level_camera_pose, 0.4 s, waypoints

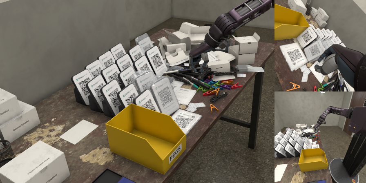R 181 565 1098, 0 100 0, -98 0 21, 5, tips 13 26 103, 14 50 103, 5 37 61, -8 34 54, -18 33 49. Camera 1521, -5 50 86, 99 10 0
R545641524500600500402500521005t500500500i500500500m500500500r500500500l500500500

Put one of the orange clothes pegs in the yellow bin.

R560668529500600500400500499020t499491502i499512502m500499501r499500501l501500501
